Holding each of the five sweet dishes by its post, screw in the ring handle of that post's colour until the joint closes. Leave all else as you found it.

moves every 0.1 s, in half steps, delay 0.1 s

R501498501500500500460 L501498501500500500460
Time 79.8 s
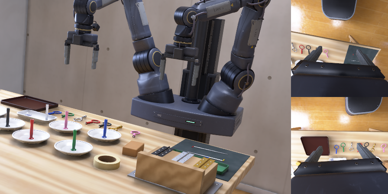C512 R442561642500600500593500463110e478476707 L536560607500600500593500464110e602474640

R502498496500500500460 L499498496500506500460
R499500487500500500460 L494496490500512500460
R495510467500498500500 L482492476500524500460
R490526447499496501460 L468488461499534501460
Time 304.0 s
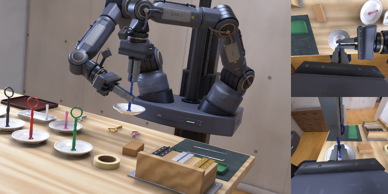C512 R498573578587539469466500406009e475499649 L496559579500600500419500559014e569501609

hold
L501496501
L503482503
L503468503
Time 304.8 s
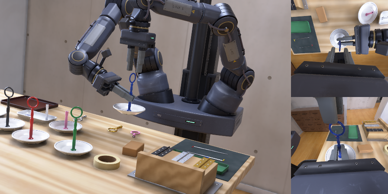C512 R498573578587539469467500406009e475499648 L497548579500600500419500559028e569499611

R484500482500508500500 L560494498500482500500
R472504469499516501500 L581498498500462500500
R453518451499524501500 L602500497500436500500
R442534441500530500500e485540474 L612500496501418501500
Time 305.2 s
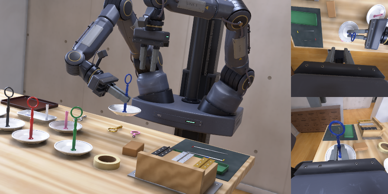C512 R494574573584539463460499408009e474500648 L510548579500600500410500543028e579494612

R442558441499530499500e482552465 L619504495501404501500
R450572450497528500500 L622508496500394500500
R466566468499520501500 L611510498501396499500
R478554482500512500500 L602512497501394499500
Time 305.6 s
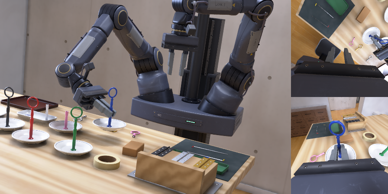C512 R482588561575538446442499419009e469512641 L536550578500600500406500467028e602482621

R493534493500506500500 L584508498500392500500
R499520499 L564506499500392500500
R500508503 L538502501500394500500
R500504503 L520500501500392500500
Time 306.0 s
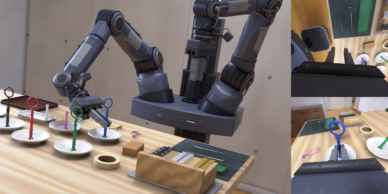C512 R481594560574538444440499420009e468515639 L550551577499600500456499410028e609479628

R501502501 L507498502501396499500
L504498502501394499500
L501498501500394500500
L500498503499396501500
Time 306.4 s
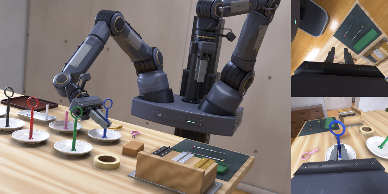C512 R481594560574538444440499420009e468515639 L550551577500600500528500404028e607478630

L500498503500404500500
L501500501501418501500
L500500500500444500500
L501498501500466500500
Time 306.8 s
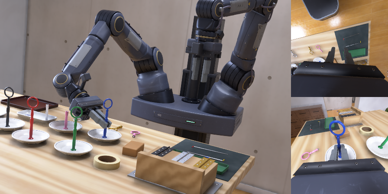C512 R481594560574538444440499420009e468515639 L550551577500600500576500435028e605477631

L501498501500484500500
hold
hold
R501498501500500500500
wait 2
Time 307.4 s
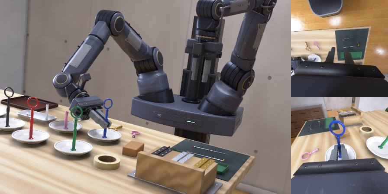C512 R481594560574538444440499420009e468515639 L550551577500600500581500441028e605477631

hold
R501498501500500500523
hold
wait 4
R500498503 L501498501500500500497
